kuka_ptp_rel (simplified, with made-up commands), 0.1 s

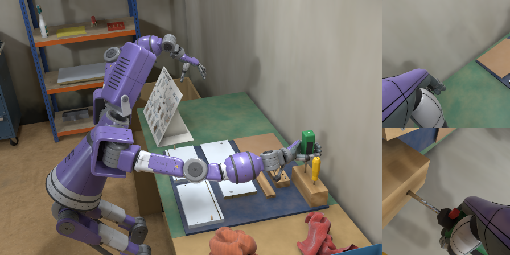R joints 105 24 -36 31 106 -23 -152, 872 -308 1019, 94 -34 -6, 35 94 -1, 0, tips 16 43 120, 20 57 120, 3 48 121, -12 52 118. L joints 23 117 29 100 106 -68 23, 503 364 1129, 0 0 -100, -100 1 0, 96, tips 15 12 123, 21 -106 124, 4 -106 125, -13 -107 122. Torso joints 337. Base. Camera 136 -1660 1999, 14 86 -49, 98 -20 -6

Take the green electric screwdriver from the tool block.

R: PTP_REL {A1 0.72, A2 0.99, A3 -1.64, A4 1.83, A5 -1.68, A6 -0.37, A7 3.72}
L: PTP_REL {A1 0.06, A2 -0.02, A3 -0.01, A4 0.05, A5 -0.02, A6 -0.03, A7 0.03}
